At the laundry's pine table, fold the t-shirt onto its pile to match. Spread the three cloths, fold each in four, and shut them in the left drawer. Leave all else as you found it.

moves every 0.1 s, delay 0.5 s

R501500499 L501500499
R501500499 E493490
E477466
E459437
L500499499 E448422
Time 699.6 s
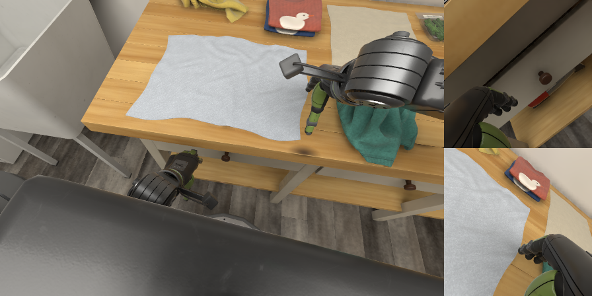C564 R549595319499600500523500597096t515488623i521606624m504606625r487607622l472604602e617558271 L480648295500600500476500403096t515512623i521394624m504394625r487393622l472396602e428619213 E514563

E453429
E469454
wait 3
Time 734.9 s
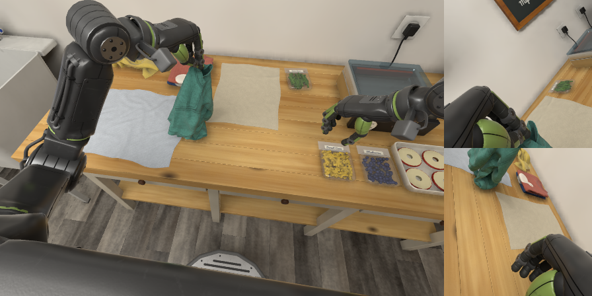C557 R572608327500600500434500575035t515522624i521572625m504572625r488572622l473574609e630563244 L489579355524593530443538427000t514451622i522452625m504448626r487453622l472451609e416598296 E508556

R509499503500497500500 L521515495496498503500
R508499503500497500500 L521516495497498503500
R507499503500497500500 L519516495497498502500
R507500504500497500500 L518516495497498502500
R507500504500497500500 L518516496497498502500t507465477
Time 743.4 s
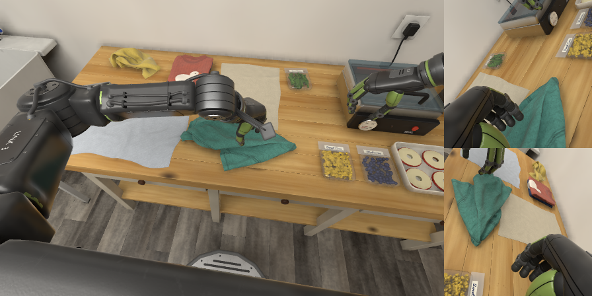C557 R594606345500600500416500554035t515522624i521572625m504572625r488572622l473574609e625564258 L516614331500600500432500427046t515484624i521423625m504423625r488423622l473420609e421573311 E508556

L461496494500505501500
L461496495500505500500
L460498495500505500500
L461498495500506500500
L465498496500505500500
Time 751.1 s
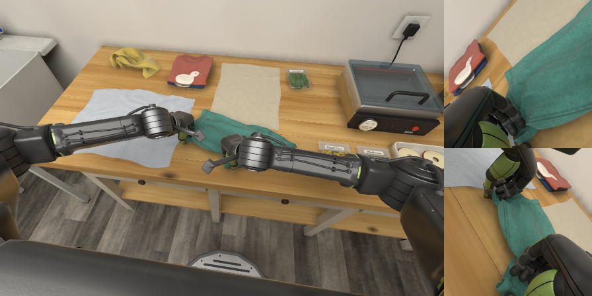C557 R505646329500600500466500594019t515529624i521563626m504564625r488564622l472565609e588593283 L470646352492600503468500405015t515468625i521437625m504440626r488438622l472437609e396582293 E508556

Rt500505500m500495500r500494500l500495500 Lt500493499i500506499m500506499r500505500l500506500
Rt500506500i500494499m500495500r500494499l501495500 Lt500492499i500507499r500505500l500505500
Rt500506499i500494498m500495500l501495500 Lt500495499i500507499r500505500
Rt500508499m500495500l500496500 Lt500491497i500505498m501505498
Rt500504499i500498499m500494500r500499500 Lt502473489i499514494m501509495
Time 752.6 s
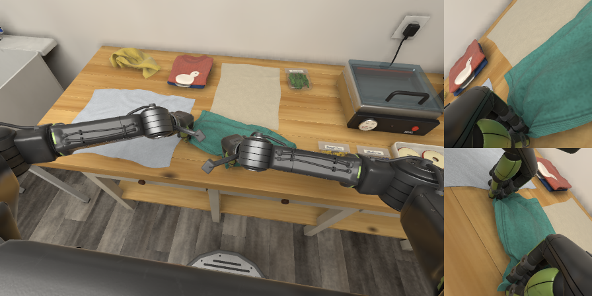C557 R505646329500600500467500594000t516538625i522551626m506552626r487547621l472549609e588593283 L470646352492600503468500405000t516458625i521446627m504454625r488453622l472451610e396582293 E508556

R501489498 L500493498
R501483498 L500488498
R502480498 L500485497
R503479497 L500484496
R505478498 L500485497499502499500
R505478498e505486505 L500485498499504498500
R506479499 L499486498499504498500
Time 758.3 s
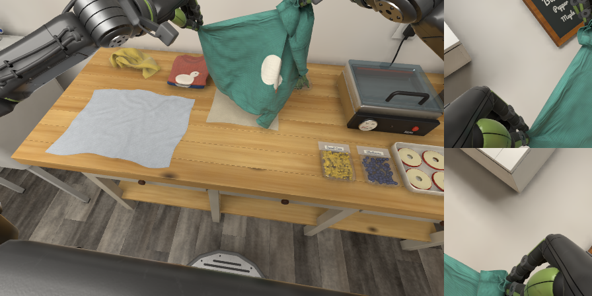C557 R540548368487577562483437576000t516540625i522552626m509552626r487547621l472549609e610557279 L485565377534578553458563435000t516457625i521444627m504454625r488453622l472451610e393564296 E508556

hold
hold
R499499497
hold
hold
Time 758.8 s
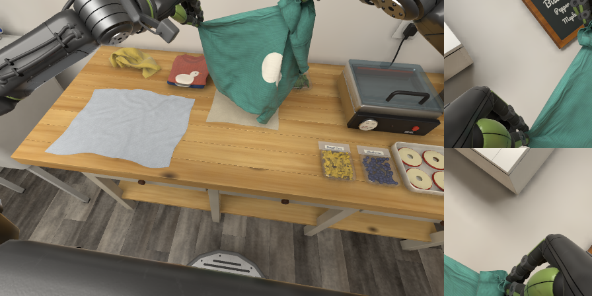C557 R541546369486577563483436575000t516540625i522552626m509552626r487547621l472549609e610557279 L485564377534577554459564436000t516457625i521444627m504454625r488453622l472451610e393564296 E508556

hold
hold
hold
hold
hold
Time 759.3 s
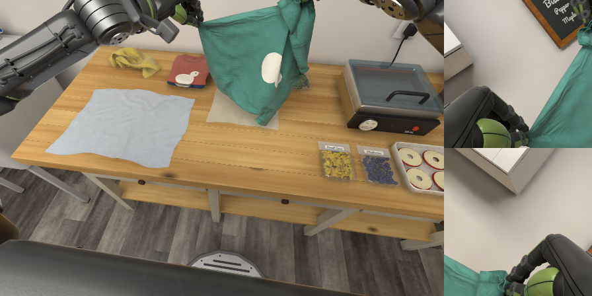C557 R541546369486577563483436575000t516540625i522552626m509552626r487547621l472549609e610557279 L485564377534577554459564435000t516457625i521444627m504454625r488453622l472451610e393564296 E508556

hold
R501500504 L501496504
R502500511 L502492511e510493510
R503501520 L503487519500500499500
R504500527501500500500 L503484525
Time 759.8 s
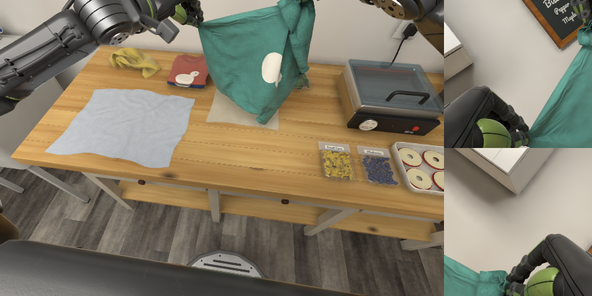C557 R541546369486577563483436575000t516540625i522552626m509552626r487547621l472549609e610557279 L485564377534577554459564435000t516457625i521444627m504454625r488453622l472451610e393564296 E508556

R505500531 L502484529501500499500
R505500531501500501500 L502485530
R504500528502500501500 L502488527
R503500524 L502490524502500499500
R503499519 L502494519
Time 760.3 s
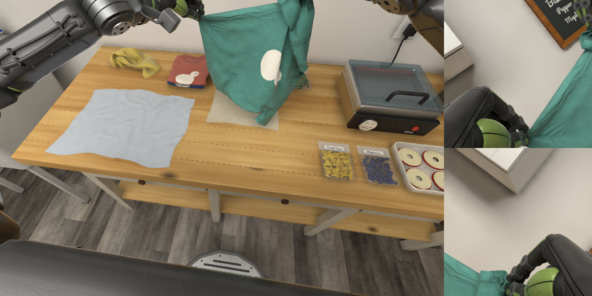C557 R541547374486577563483436575000t516540625i522552626m509552626r487547621l472549609e608557281 L486561382534577554459564435000t516457625i521444627m504454625r488453622l472451610e395561299 E508556

R502499515501500500500 L501497514
R501500509 L500499508
R499502503 L500501503
R499508499499501500500 L500506498499499501500
R499516496497500499500e495500504 L500513495497498502500
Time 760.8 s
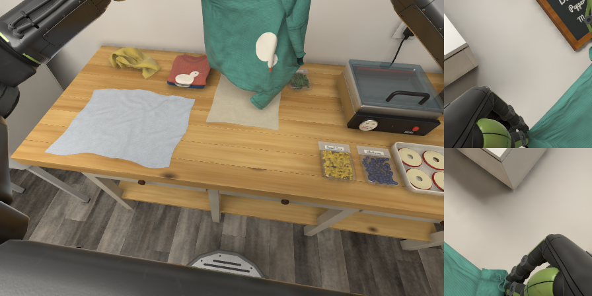C557 R544547391485575564484434574000t516540625i522552626m509552626r487547621l472549609e602557287 L487554398535576555459565436000t516457625i521444627m504454625r488453622l472451610e404557305 E508556

R498524493495500499500e497504502 L499521494496498502500e506503503
R499529492495500499500 L499526493496499502500
R498532491495500499500 L499528492496499503500
R498532491495500499500 L499528491495499503500
R497528490495500499500 L498525490495499503500
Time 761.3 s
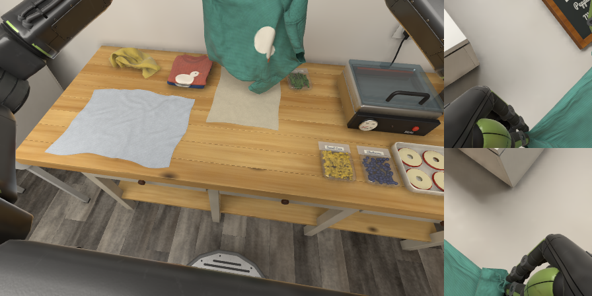C557 R544548396486575564484434574000t516540625i522552626m509552626r487547621l472549609e599557289 L487554403535576555459565436000t516457625i521444627m504454625r488453622l472451610e407556307 E508556

R497524489495500499500 L498522489496498502500
R497522487495499499500 L498521488496498502500
R497522486495499499500 L498520486495499503500
R496521485495500499500 L497520485495499503500
R495521483495500499500 L497519484496499502500
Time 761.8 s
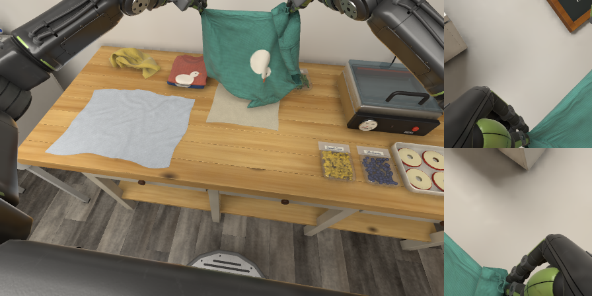C557 R543564393487581557483442579000t516540625i522552626m509552626r487547621l472549609e600562287 L486568401530581550458558430000t516457625i521444627m504454625r488453622l472451610e405559306 E508556

R495521482495499498500e500505499 L496519483496499502500
R496520482495499498500e500504499 L496519481495498502500
R496519481495499499500e499507499 L497519480495498503500
R495520480495500499500e499507499 L497519480496499503500
R494520480496500499500 L496520480496499503500
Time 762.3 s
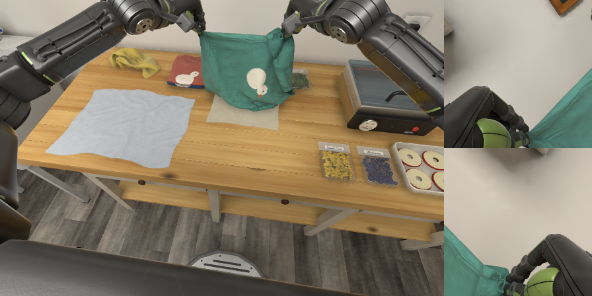C557 R542576387489586549481449584000t516540625i522552626m509552626r487547621l472549609e602566285 L484579395525586544458550425000t516457625i521444627m504454625r488453622l472451610e403563304 E508556

R494519479495499499500 L495519479495499502500
R495519478495499499500 L495518479495499502500
R495519479495500499500 L496518479496498502500e500503499
R494520479495500499500 L496518479496498503500
R494519479495499499500 L496518479495499503500
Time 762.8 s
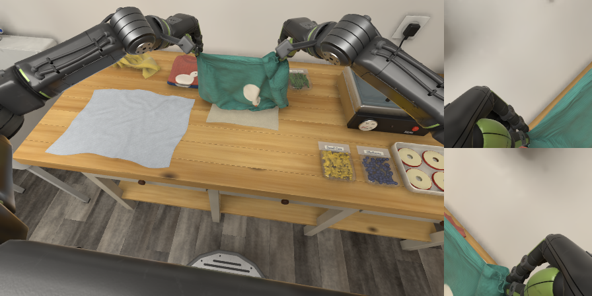C557 R539587377490591541479458588000t516540625i522552626m509552626r487547621l472549609e604569282 L482590385520590538458543420000t516457625i521444627m504454625r488453622l472451610e399566301 E508556

R495519479495499499500 L496518479495499502500
R496520479495500498500 L496519480495499502500
R495520480495500498500 L496519480496499502500
R495520481495499499500 L496518481496499502500
R495519482496499499500 L496518481496498502500
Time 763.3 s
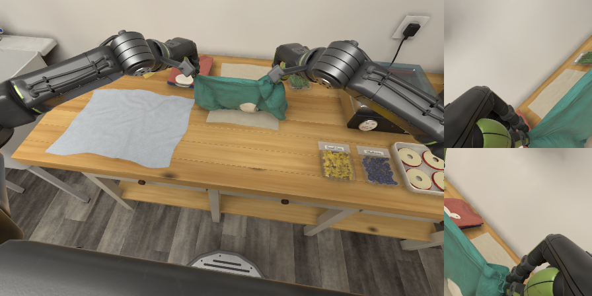C557 R536598367492594533478466591000t516540625i522552626m509552626r487547621l472549609e606573280 L479600375515594531459534415000t516456625i521444627m504454625r488453622l472451610e395568297 E508556

R495520481496499499500 L496518482496499502500
R495520481496499499500e498505500 L497518482496499502500
R495520481496499499500 L496518482496499502500
R495519482496499499500 L496518481496499502500
R495519481496499499500 L496517482496499502500
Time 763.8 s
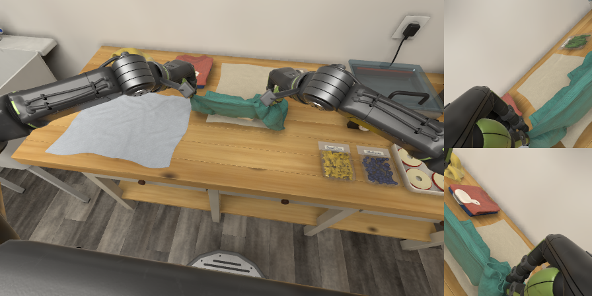C557 R534609355494597524476475594000t516540625i522552626m509552626r487547621l472549609e607578277 L477611364511597523460525412000t516456625i521444627m504454625r488453622l472451610e392571293 E508556

R495520481496499499500 L496518481496499502500e502503500
R496520481496499498500 L496518482496499502500
R495519481496499498500 L497517482496499502500
R495520480495499499500 L496518481496499502500
R495519481496500499500 L496517481496499502500
